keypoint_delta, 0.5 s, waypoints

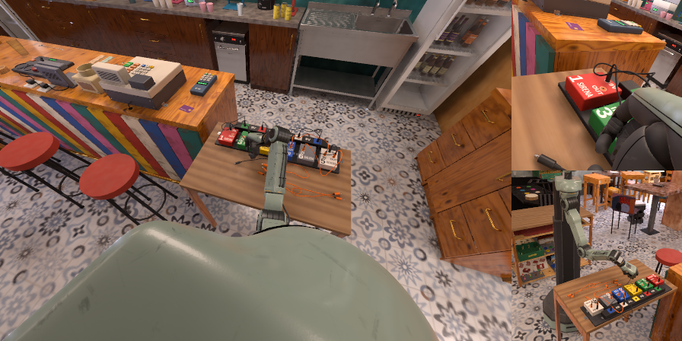R -37 706 574, -31 94 -12, -36 0 93, 7, tips 22 38 129, 24 75 131, 8 52 90, -13 48 79. Base. Head 38 57. Camera 772, 0 84 55, 100 0 0

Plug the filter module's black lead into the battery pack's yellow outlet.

R465543487479492500484493493t500500500i499500500m500500500r500500500 B500500500 E499500
